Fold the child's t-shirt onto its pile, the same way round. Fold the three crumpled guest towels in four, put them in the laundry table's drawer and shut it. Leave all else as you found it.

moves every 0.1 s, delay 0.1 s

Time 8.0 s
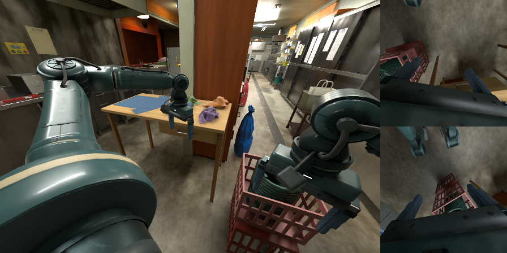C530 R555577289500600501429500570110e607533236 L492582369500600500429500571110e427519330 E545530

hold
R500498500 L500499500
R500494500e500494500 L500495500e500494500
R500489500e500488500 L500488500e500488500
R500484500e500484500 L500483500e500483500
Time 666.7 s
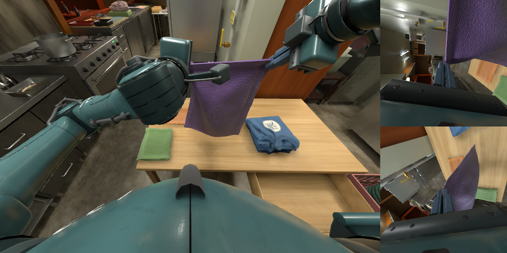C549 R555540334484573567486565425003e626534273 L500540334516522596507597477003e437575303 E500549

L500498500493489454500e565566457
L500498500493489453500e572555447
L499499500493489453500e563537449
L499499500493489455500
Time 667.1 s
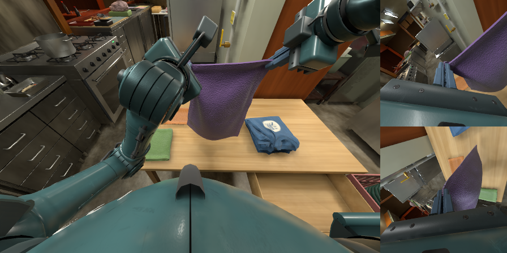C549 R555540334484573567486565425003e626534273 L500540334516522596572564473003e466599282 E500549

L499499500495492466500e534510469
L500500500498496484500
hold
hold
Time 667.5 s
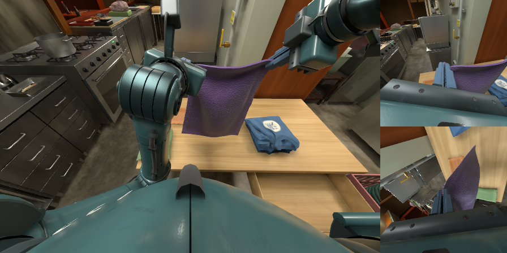C549 R555540334484573567486565425003e626534273 L499540334515522597593529479003e475601274 E500549

hold
hold
L500500500500500499500
hold
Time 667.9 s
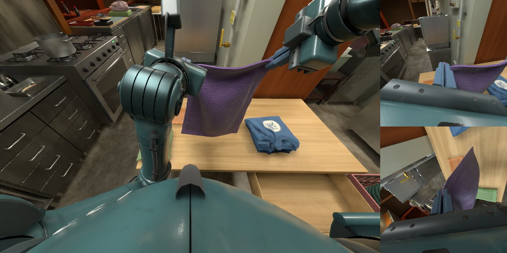C549 R555540334484573567486565425003e626534273 L499540334515521597593529479003e475601274 E500549

hold
hold
hold
hold
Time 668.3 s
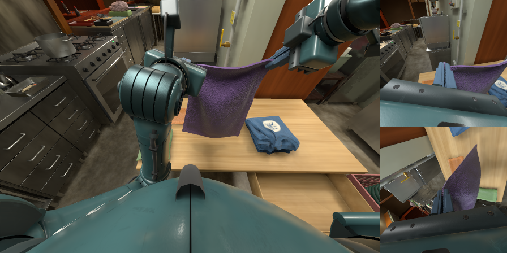C549 R555540334484573567486565425003e626534273 L499540334515521597593529479003e475601274 E500549

hold
hold
hold
hold
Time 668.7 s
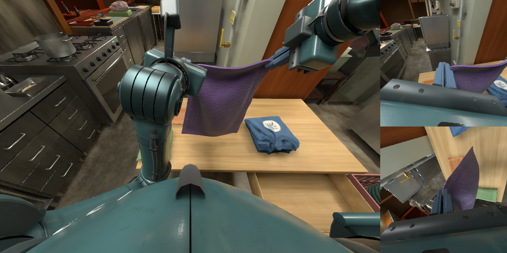C549 R555540334484573567486565425003e626534273 L499540334515521597593529479003e475601274 E500549

hold
hold
hold
hold
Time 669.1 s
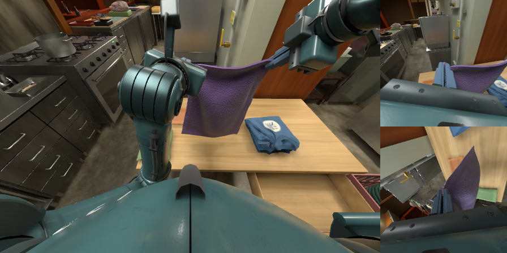C549 R555540334484573567486565425003e626534273 L499540334515521597593529479003e475601274 E500549

hold
hold
hold
hold
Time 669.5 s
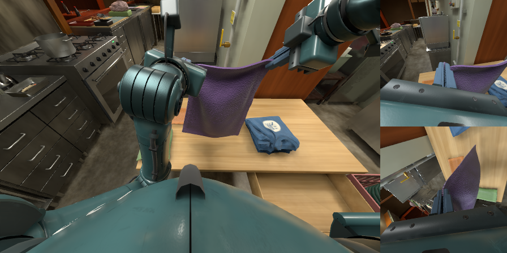C549 R555540334484573567486565425003e626534273 L499540334515521597593529479003e475601274 E500549

hold
hold
hold
hold
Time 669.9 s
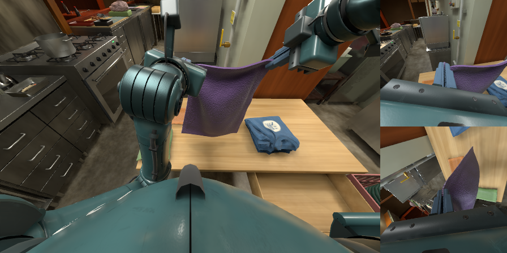C549 R555540334484573567486565425003e626534273 L499540334515521597593529479003e475601274 E500549

hold
hold
hold
hold
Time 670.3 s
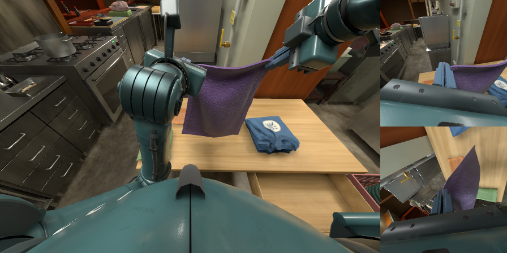C549 R555540334484573567486565425003e626534273 L499540334515521597593529479003e475601274 E500549

hold
hold
hold
hold
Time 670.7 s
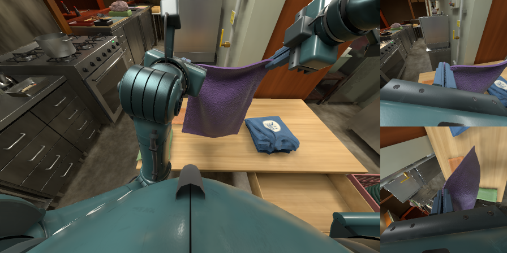C549 R555540334484573567486565425003e626534273 L499540334515521597593529479003e475601274 E500549

hold
hold
hold
hold
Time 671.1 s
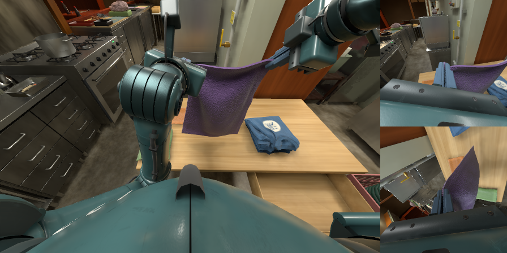C549 R555540334484573567486565425003e626534273 L499540334515521597593529479003e475601274 E500549

B499500500
B492500500
B478500500
L500498497 B463500500
